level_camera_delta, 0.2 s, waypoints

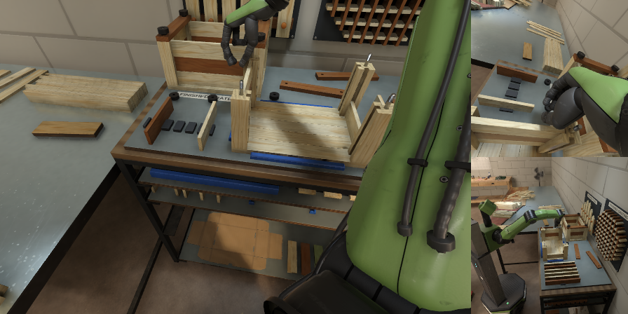R 6 239 544, -9 98 -15, -89 -2 45, 11, tips 15 35 123, 23 62 125, 6 61 125, -10 40 65. Base. Head -35 47. Camera 1259, 0 73 68, 100 0 0

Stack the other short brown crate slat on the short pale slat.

R500500500500500500503t499497501i501499500m500501500r500500500 B500500521
